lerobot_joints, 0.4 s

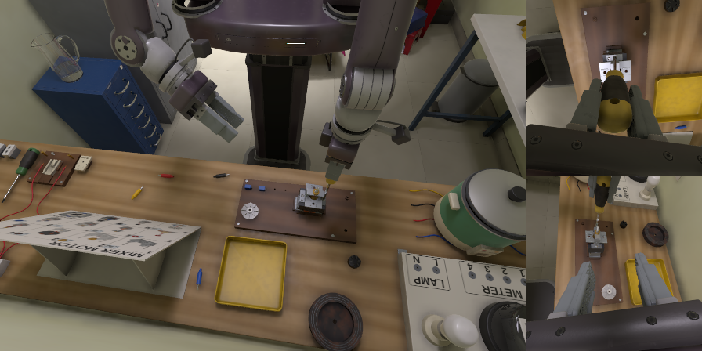R joints 3 -6 69 93 85 50 2, 398 -38 324, 25 75 -62, 92 1 38, 50. L joints 0 22 37 98 1 22 -105, 417 186 238, 2 -1 -100, 97 -26 2, 33. Torso joints 874. Base. Camera 739 89 738, -49 -10 -87, -14 99 -4
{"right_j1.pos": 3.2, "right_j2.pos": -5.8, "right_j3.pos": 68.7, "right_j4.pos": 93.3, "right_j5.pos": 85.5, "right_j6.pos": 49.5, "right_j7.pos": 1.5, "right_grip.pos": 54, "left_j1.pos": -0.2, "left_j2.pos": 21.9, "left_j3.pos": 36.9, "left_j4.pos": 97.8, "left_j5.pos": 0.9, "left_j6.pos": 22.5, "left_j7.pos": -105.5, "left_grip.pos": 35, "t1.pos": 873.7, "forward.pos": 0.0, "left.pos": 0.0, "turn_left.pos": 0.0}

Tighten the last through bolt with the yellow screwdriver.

{"right_j1.pos": 3.3, "right_j2.pos": -6.1, "right_j3.pos": 68.8, "right_j4.pos": 93.5, "right_j5.pos": 85.5, "right_j6.pos": 49.6, "right_j7.pos": 1.4, "right_grip.pos": 54, "left_j1.pos": -0.3, "left_j2.pos": 20.8, "left_j3.pos": 36.3, "left_j4.pos": 98.4, "left_j5.pos": 0.6, "left_j6.pos": 23.9, "left_j7.pos": -94.5, "left_grip.pos": 0, "t1.pos": 873.6, "forward.pos": 0.0, "left.pos": 0.1, "turn_left.pos": 0.0}
